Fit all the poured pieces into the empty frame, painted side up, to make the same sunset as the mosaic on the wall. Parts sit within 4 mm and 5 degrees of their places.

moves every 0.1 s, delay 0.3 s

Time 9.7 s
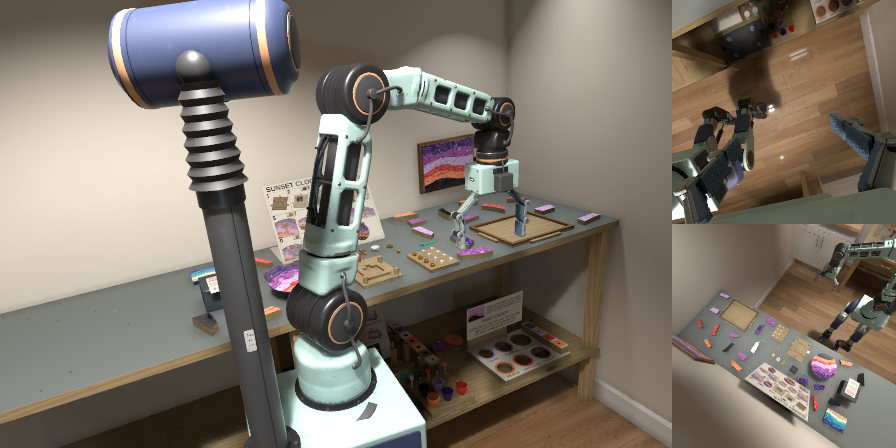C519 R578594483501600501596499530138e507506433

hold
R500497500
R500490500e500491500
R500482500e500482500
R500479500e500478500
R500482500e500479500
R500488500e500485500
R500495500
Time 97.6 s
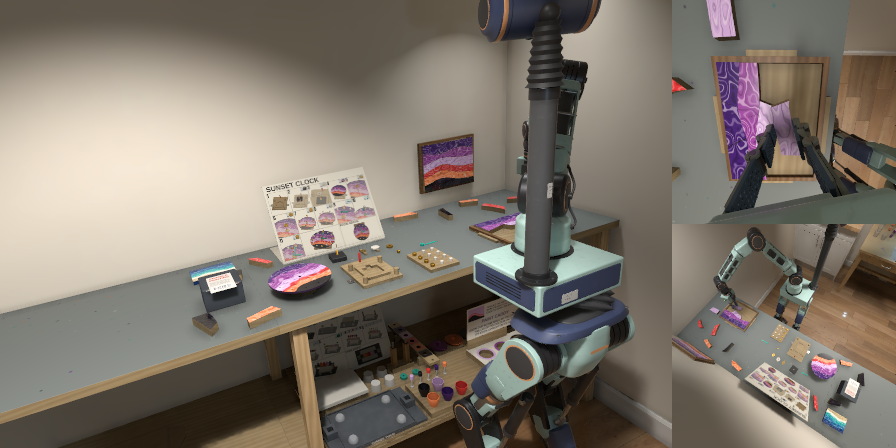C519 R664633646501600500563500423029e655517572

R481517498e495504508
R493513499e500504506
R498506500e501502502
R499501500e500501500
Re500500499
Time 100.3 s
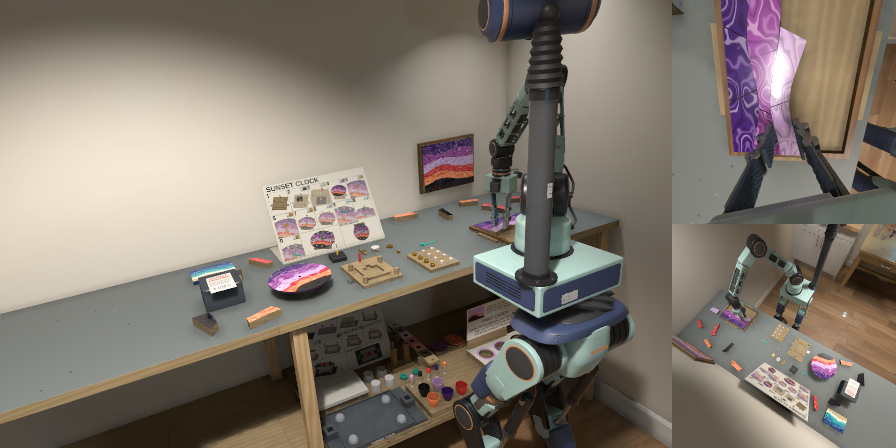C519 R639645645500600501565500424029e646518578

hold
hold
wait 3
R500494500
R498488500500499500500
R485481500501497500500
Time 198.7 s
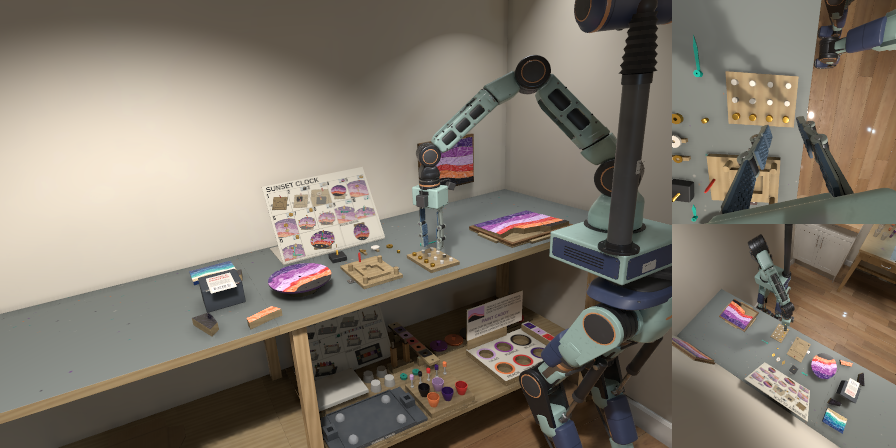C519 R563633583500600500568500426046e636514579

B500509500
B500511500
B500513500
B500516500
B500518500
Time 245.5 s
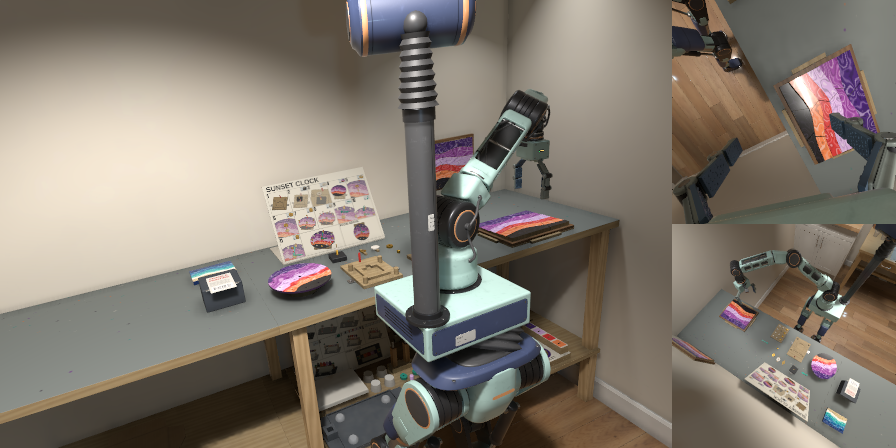C519 R653611616500600500480500598138e614534537

R490526515505537504460
R490526516506544506460
R490524515506547507460
R490524515505547508460
R490524515505545509460
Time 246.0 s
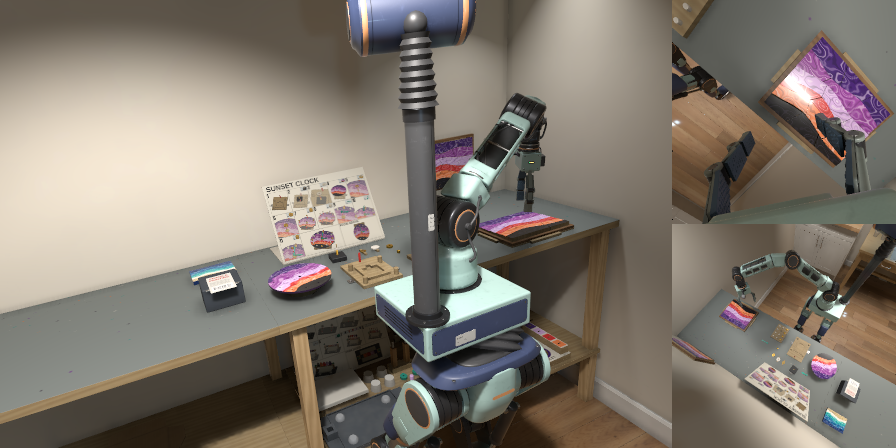C519 R650621622496600507523494597096e614536539

R492524515504539509460
R492523513503531509471
R492520511502518506500
R494517508501507502500
R497510505
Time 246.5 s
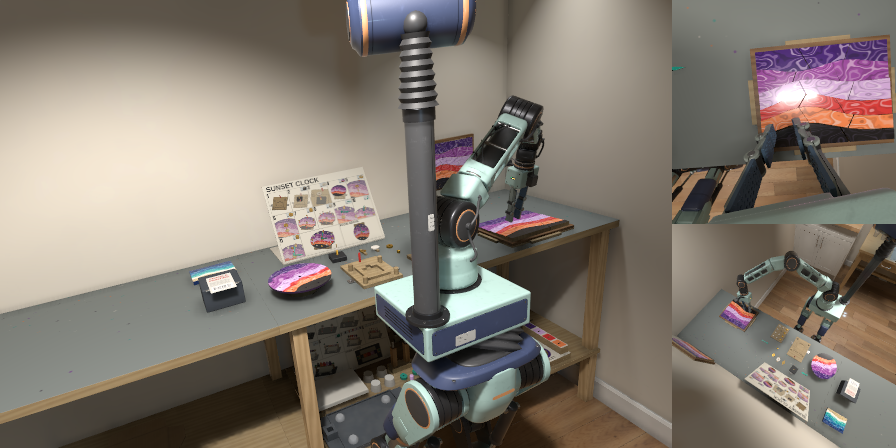C519 R645633629492598519583496555031e614537540

R499505502
R500501501
hold
hold
hold
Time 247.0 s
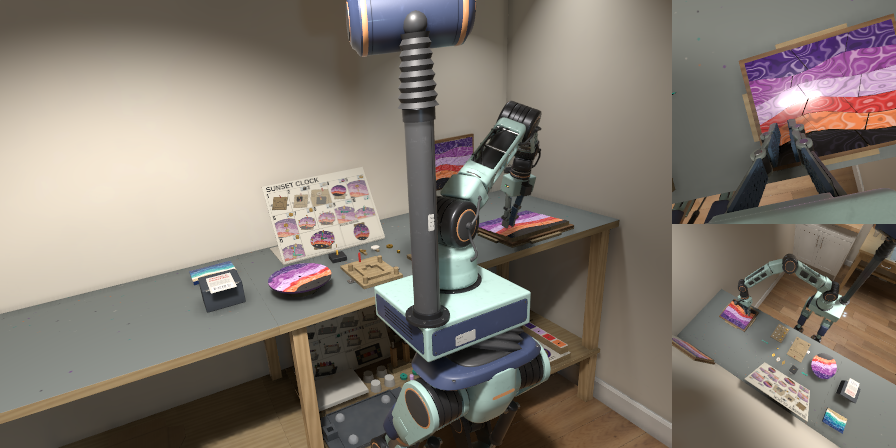C519 R642641633490597522592500540016e614540543

hold
R500502500
R500504500
R500506500
R500506500
R500505500
R500505500
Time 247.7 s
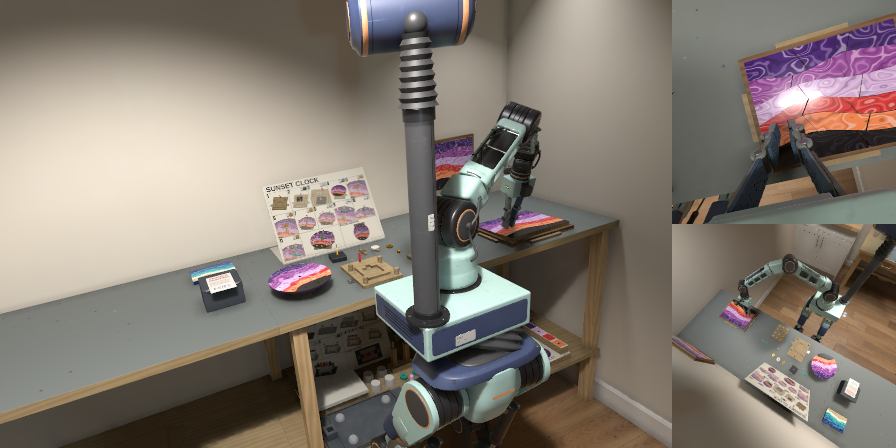C519 R642642633490597522591500540016e614541543

R500506501e503504500
R500506501e503505500
R500500500e499499501
hold
hold
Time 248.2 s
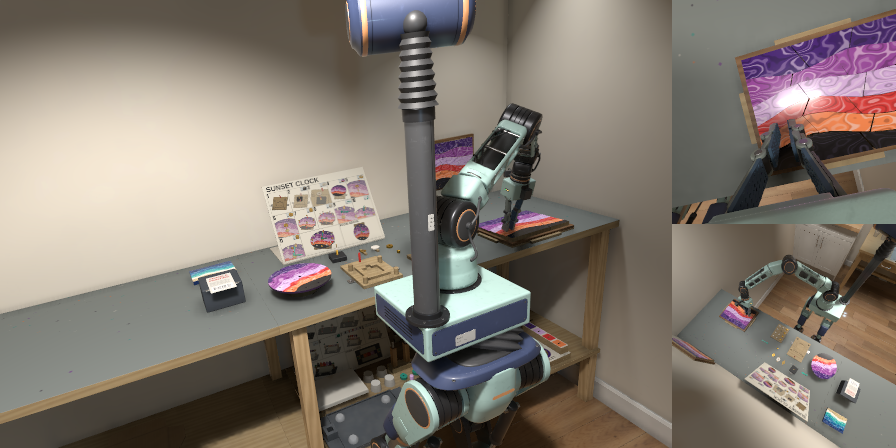C519 R642644633490597522591500540016e615542544

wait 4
R500501500
R501501499
R502501498
hold
hold
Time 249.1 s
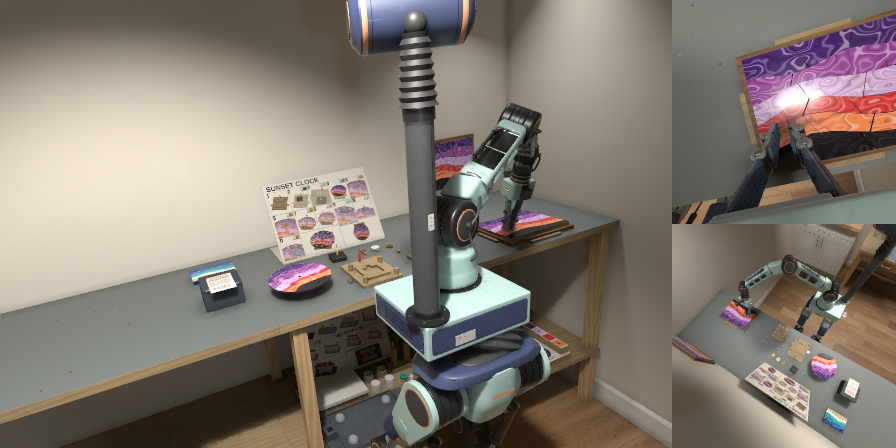C519 R642644633490597523591500540016e614542544

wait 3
R500497500
R500493500
R500489501
R500489501
R500492500
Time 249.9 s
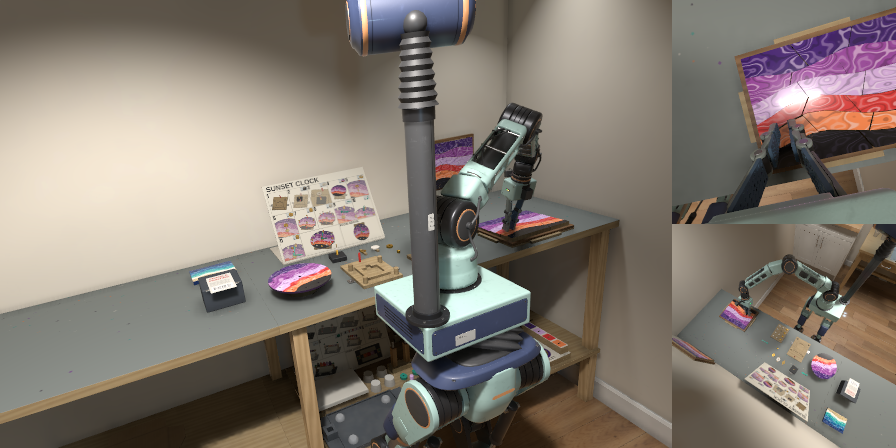C519 R643644632490597522591500540016e615542543

R500496500
hold
hold
hold
hold
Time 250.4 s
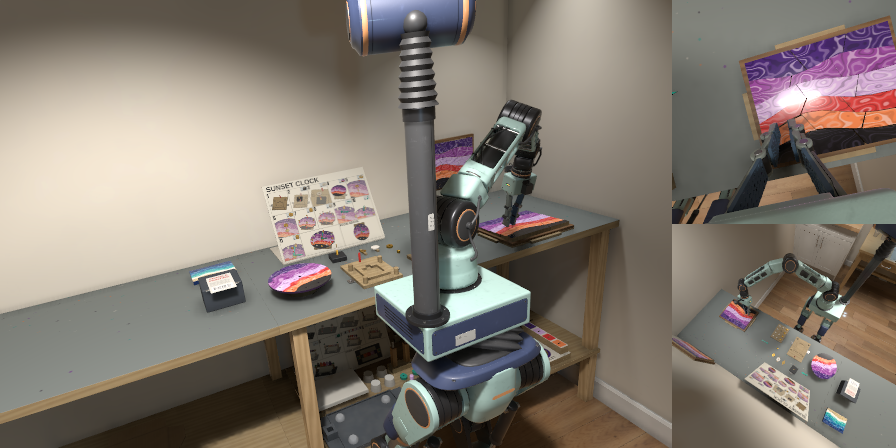C519 R643639632490597522591500540016e614540543

hold
R500494500
R500487500499500499500
R499475498498500499500
R498466496495500498540
R494460489491500497540
R488461481489500496540
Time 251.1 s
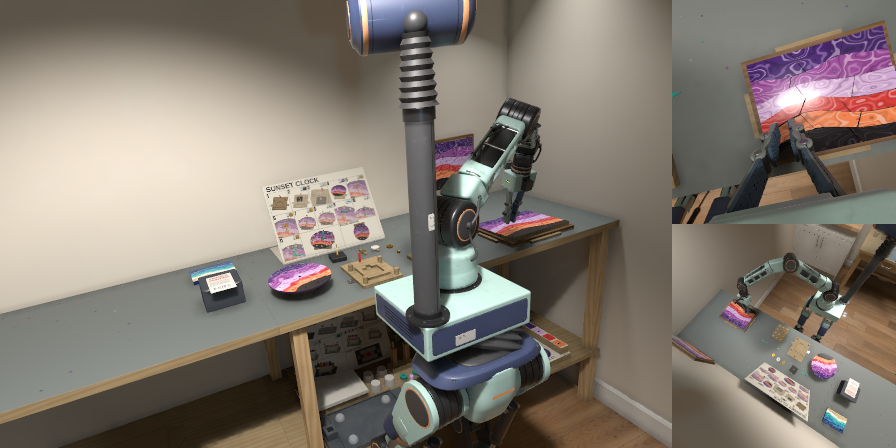C519 R643635632491597521591500540016e613539543

R485466475488500495540
R483472472489500495540
R486481477492500497540
R490489485496500499540
R496496491498500500540
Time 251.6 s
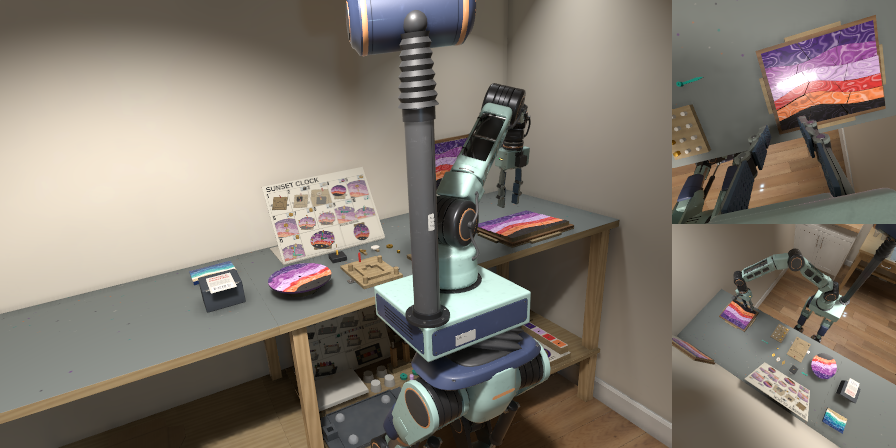C519 R637616623498600505592499540057e604528542

R498498496499499500540
R500500499499500501531
R500500500
R500500500500500500500
hold
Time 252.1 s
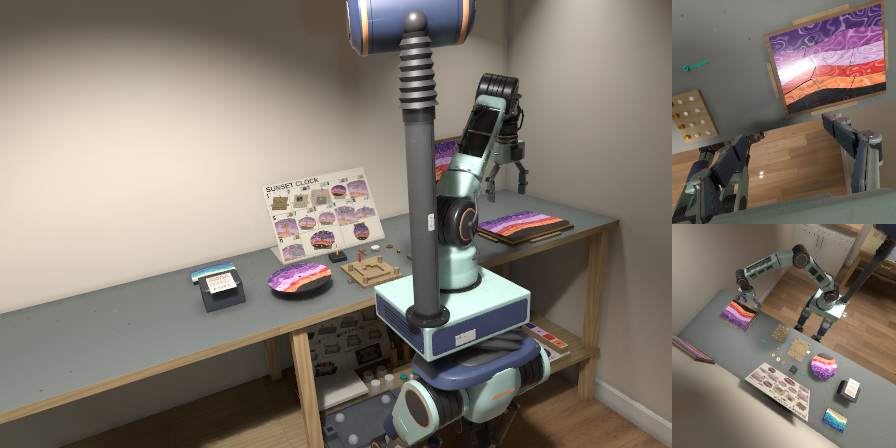C519 R634611617501600500591499541128e599521539

R500500500
hold
hold
hold
hold
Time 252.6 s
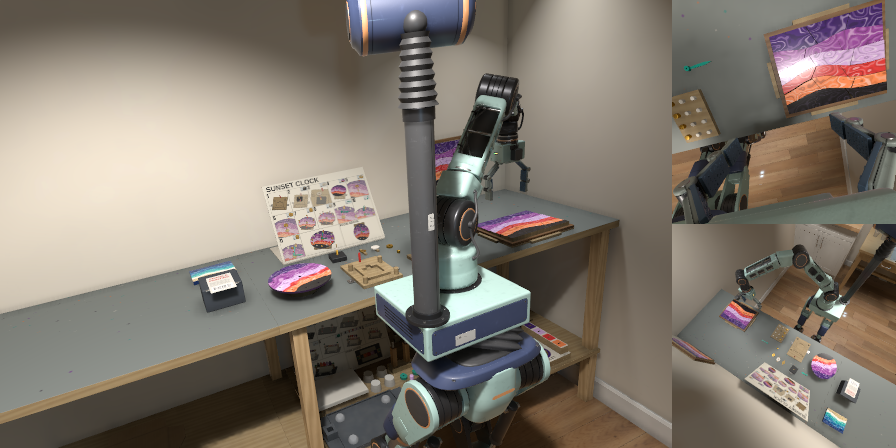C519 R634611617500600500591500540138e599521539

hold
hold
hold
hold
hold
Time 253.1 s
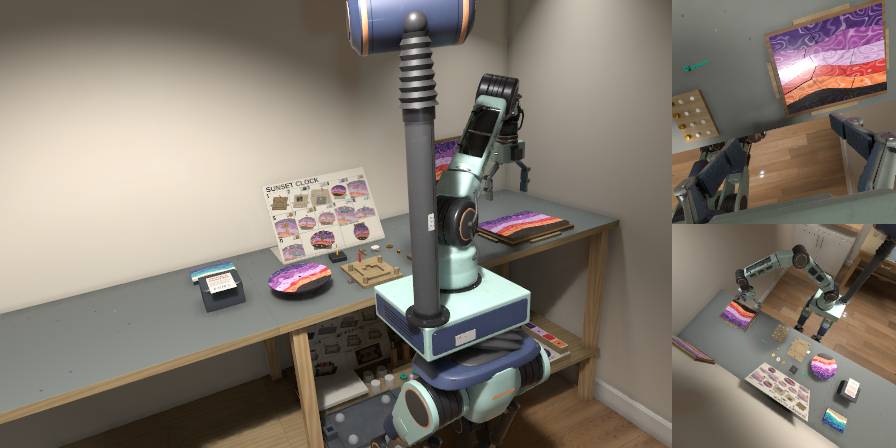C519 R634611617500600500591500540138e599521539

done
